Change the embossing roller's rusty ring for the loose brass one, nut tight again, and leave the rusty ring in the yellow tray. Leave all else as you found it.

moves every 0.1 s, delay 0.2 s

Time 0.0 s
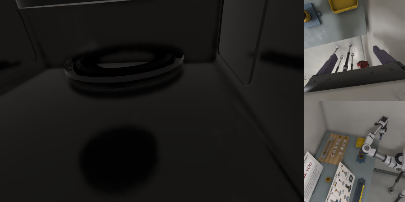C529 R580545351500600500600500491110e500508388

hold
R500497500
R500490500e500491500
R500482500e500482500
R500477500e500477500
R500478500e500478500
R500482500e500480500
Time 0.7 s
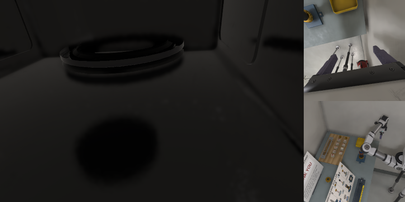C529 R580539351500600500600500491110e500502388

R500490500
hold
hold
hold
hold
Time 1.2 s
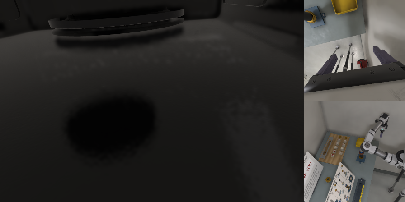C529 R580534351500600500600500491110e500497388

hold
B501503500
B504508500
B509515500
B513522500
B516528500
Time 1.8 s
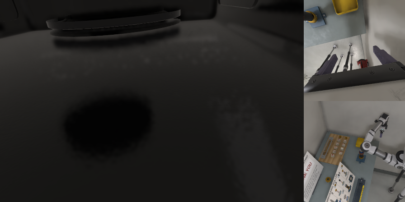C529 R577534353499600500600501491110e498497389

B519534500
B521538500
B522541500
B523542500
B524542500
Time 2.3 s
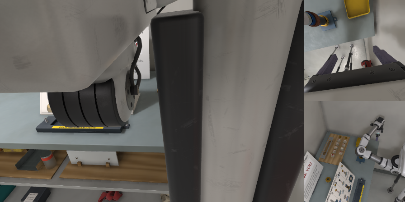C529 R561534365500600500600500491110e481497401

B524541500
B522539500
B520537500
B518532500
B515527500
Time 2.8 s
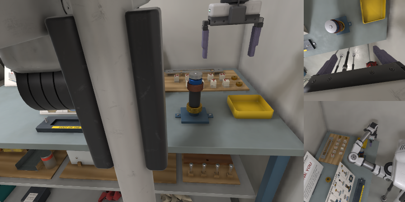C529 R541534378500600500600500491110e462497414

B512521500
B508514500
B504507500
hold
hold
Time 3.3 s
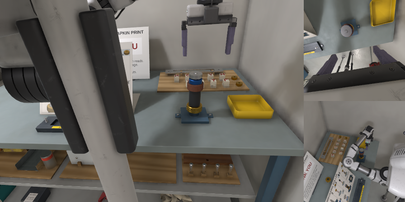C529 R532534385500600500600500491110e453497421

hold
hold
R498505509500520500460e494503502
R496509519500541500460e488507504
R495512525500553500460e485506504
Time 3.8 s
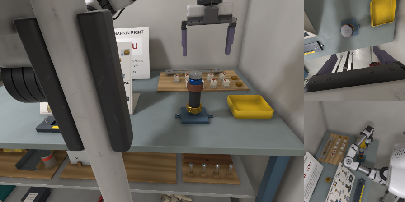C529 R532534385500600500599500489110e452497421

R495513525500555500462e485507504
R495515523500555500500e486508504
R496517520500554500500e488510504
R497520515501549500500e492516505
R499520508501541499500e496519505
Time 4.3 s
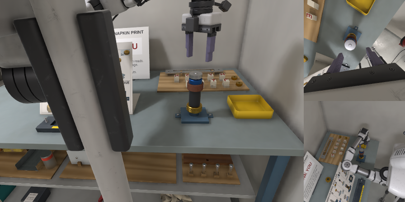C529 R529542397500600499542500409070e444501423

R499514503500524500500
R500505501500509500500
hold
hold
hold
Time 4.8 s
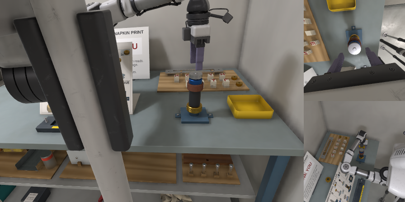C529 R529548400500600500505500400066e444507424

hold
R499512500500501500500
R499523500
R500526500
R500520500
R500511499
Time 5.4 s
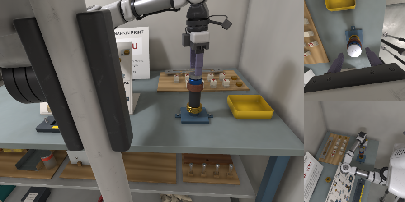C529 R529555400500600500504500400066e443510425

R500504500
hold
R500500500500500500460
R500500500500500500460
R500500500500500500460
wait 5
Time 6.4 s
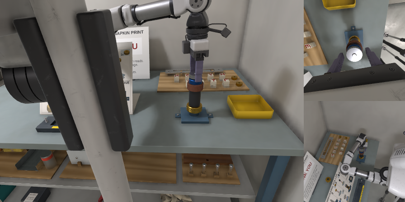C529 R529558400500600500504500400066e443512425

R500500500500500500460
R500500500500500500460
R500500500500500500490
R500500500500500500490
R500500500500500500490
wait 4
R500500500500488500500
R500500500500475500500
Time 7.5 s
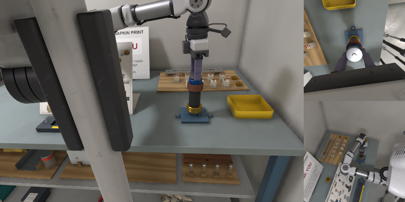C529 R529558399500600500504500400043e443512425

R500500500500457500500
R500500500500445500500
R500500500500438500500
R500500501499437500500
R500500501499437500500
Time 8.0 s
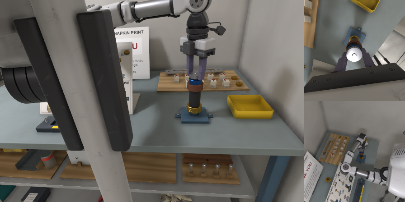C529 R529558399500600500572500430043e442506425

R500500501499437500500
R500500501500436500500
R499500501500436500500
R499500501500436500500
R499500501500437500500e498496499
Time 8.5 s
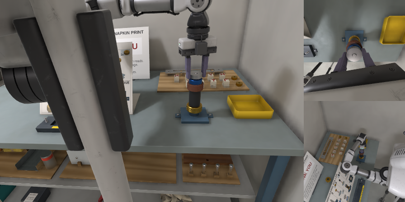C529 R529557399500600500594500535043e442498422

R499500501500437500500
R499500501500437500500e499506502
R499500500500436500500
R499500500500436500500e500498499
R498500500500437500500e499500500
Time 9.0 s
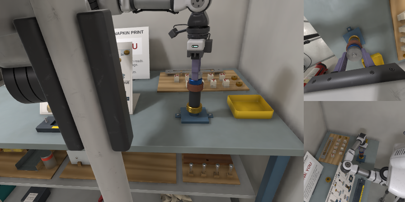C529 R529557400500600500510500600043e441496422

R498500500500437500500e498500500
R498500500500437500500e499505502
R499500500500437500500
R499500500499437500500e499503501
R499500499499436500500e499503501
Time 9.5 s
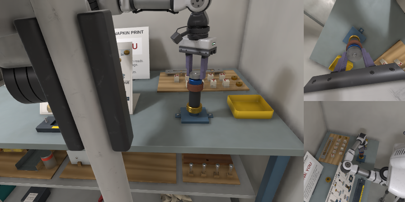C529 R529557400500600500415500552043e441496422

R499500499499436500500e498500500
R499500499500441500510e499503501
R499500499500462500500
hold
R500500499499497499500
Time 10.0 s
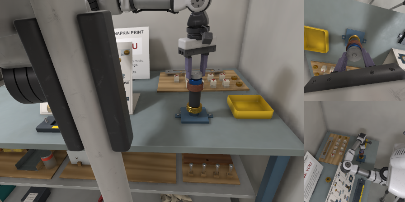C529 R529557400499600500410500457043e441496422

R500500500
R500500500500500500500
R500500500
hold
hold
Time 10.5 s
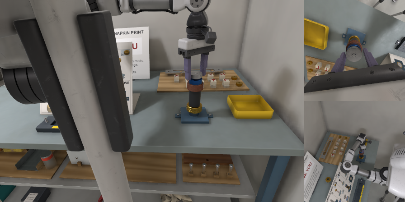C529 R529557399500600500411500455053e441496422

R500500500500524500500
R500500500500548500500
R500500500500559500500e502520506
R500500501500559500500
R500500500500560500500
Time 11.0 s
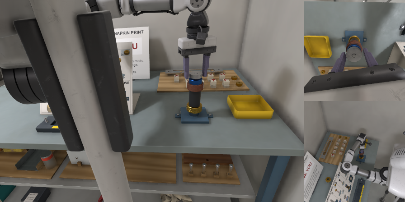C529 R529557399500600500400500506053e441501423

R500500500500560500500
R500500500500560500500
R500500500501560500500
R501500500500561500500e503516503
R500500500500560500500
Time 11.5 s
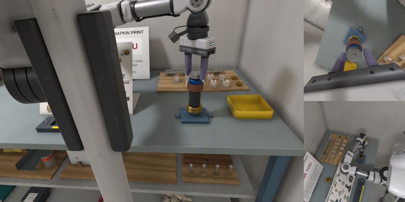C529 R529557400500600500456500590053e443509425

R500500500500560500500
R500500500500560500500e499498500
R500500500500560500500
R500500500500560500500
R500501500500560500500
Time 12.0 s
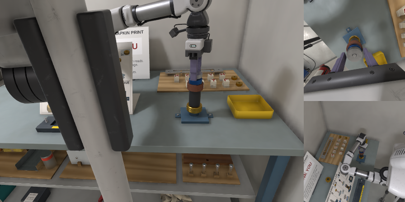C529 R529557400500600500558500582053e443512425

R500501500500560500500e499494499
R500500500501560500500e497490499
R500499500501560500500
R500500500500560500500
R500501500500560500500e498499500
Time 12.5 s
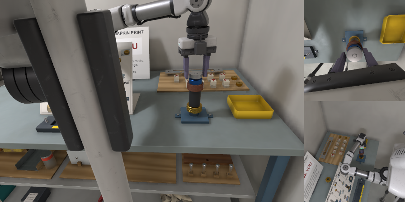C529 R529557399500600501599500489053e443512426

R500500500500560500500e498493499
R500499500500560500500
R500500500500560500500
R500500501500557500460
R500500500501538500460
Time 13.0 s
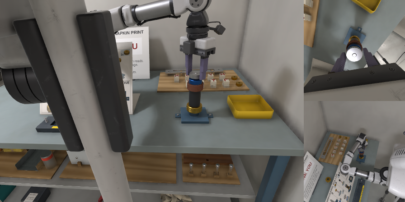C529 R529557399500600500538500408053e443514426

R500500500501517500460
hold
R500500500500501500460
R500500500500500500490
R500500500500500500490
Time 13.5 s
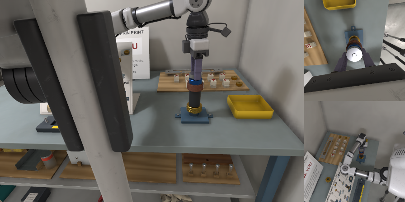C529 R529557399500600500504500400042e444515426

R500500500500500500490
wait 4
R500500500500475500500
R500500500499450500500
R500500500499438500500
R500500500499437500500
R500500501499436500500
R500500501499436500500
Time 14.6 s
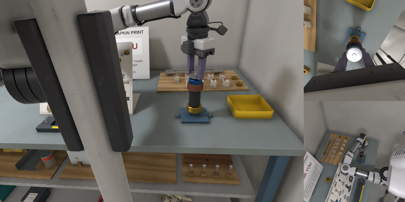C529 R529557399500600501565501424042e443510425

R500500501499437499500
R500500501499437499500
R500500501499437499500
R499500501500436499500e496487497
R499500501500436499500
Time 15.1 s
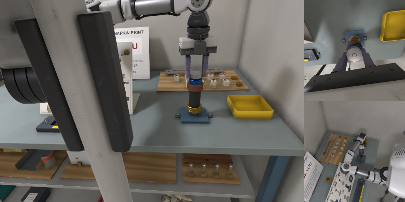C529 R529557399499600500597501525042e442502423

R499500501500437499500
R499500501500437499500
R499500501500437499500e498497499
R499500500500436500500
R499500500500436500500e499501500
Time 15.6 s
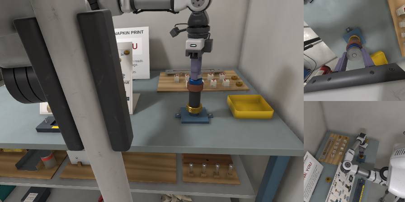C529 R529557399500600500519500598042e441496422

R499500500500437500500e499501500
R498500500500437500500e499501500
R499500500500437500500e499502501
R499500500500437500500e499499500
R499500500500437500500e500503501
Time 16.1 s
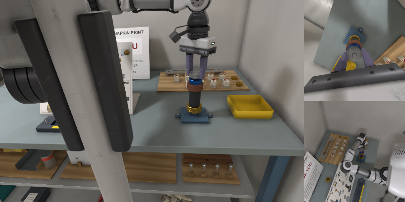C529 R529557400500600500420500560042e441496422

R499500499500436500500e499499500
R499500499500436500500
R499500499500441500511e500498499
R499500500500462500500
R500500500499484500500e500508503
